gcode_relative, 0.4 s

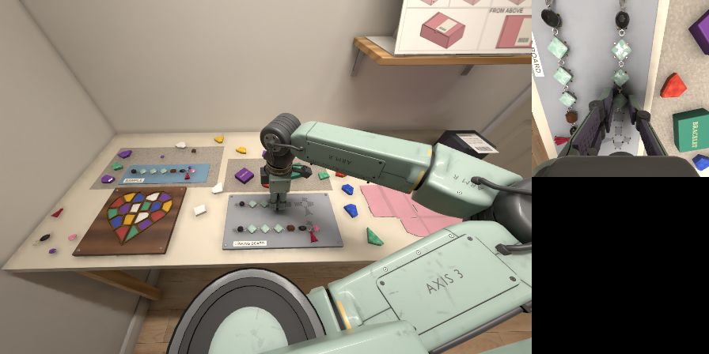R 544 -112 813, 0 -1 -100, 99 -15 0, 24. Base. Head -11 49. Camera 233 -15 1289, 65 -13 -75, -20 -98 0

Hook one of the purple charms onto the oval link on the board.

G91 G1 X-0.1 Y0.1 Z1.4 A0.0 B0.0 C0.0 S37.3
